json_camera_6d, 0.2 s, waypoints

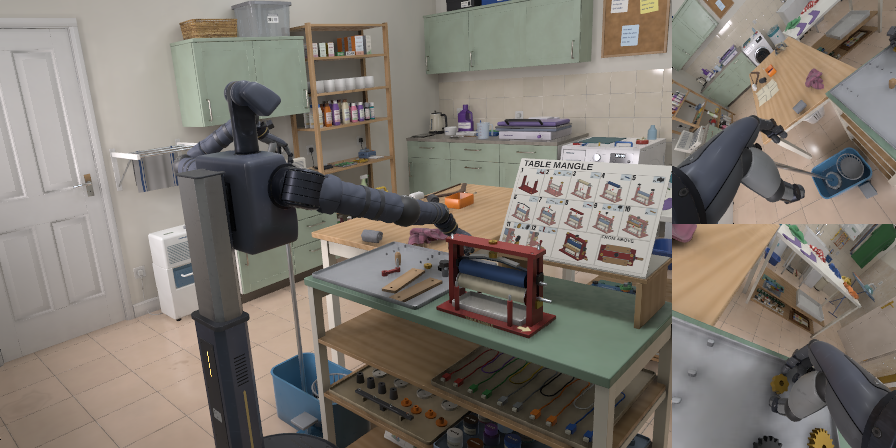R 456 127 1992, 8 96 26, 88 -19 43, 23, tips 15 20 124, 15 73 126, 6 43 75, -10 41 66, -21 39 60. L -215 -225 2097, 8 96 27, -74 24 -63, 75, tips 15 -2 125, 24 -92 125, 6 -92 126, -10 -40 66, -21 -40 59. Base. Camera 701, -8 -96 -26
{"right": {"position": [0.456, 0.127, 1.992], "rotation": [-0.464, -0.197, 0.863, 0.882, -0.192, 0.430], "gripper": 0.023, "thumb": [0.015, 0.020, 0.124], "index": [0.015, 0.073, 0.126], "middle": [0.006, 0.043, 0.075], "ring": [-0.010, 0.041, 0.066], "little": [-0.021, 0.039, 0.060]}, "left": {"position": [-0.215, -0.225, 2.097], "rotation": [0.672, 0.145, -0.727, -0.737, 0.237, -0.634], "gripper": 0.075, "thumb": [0.015, -0.002, 0.125], "index": [0.024, -0.092, 0.125], "middle": [0.006, -0.092, 0.126], "ring": [-0.010, -0.040, 0.066], "little": [-0.021, -0.040, 0.059]}, "base": [0.000, 0.000, 0.000]}

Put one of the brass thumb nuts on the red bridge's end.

{"right": {"position": [0.456, 0.127, 1.992], "rotation": [-0.464, -0.197, 0.864, 0.882, -0.193, 0.430], "gripper": 0.019, "thumb": [0.015, 0.025, 0.124], "index": [0.015, 0.068, 0.126], "middle": [0.006, 0.043, 0.074], "ring": [-0.010, 0.041, 0.067], "little": [-0.022, 0.040, 0.060]}, "left": {"position": [-0.215, -0.225, 2.097], "rotation": [0.671, 0.145, -0.727, -0.737, 0.237, -0.633], "gripper": 0.075, "thumb": [0.015, -0.002, 0.125], "index": [0.024, -0.092, 0.125], "middle": [0.006, -0.092, 0.126], "ring": [-0.010, -0.040, 0.066], "little": [-0.021, -0.040, 0.059]}, "base": [0.000, 0.000, 0.000]}
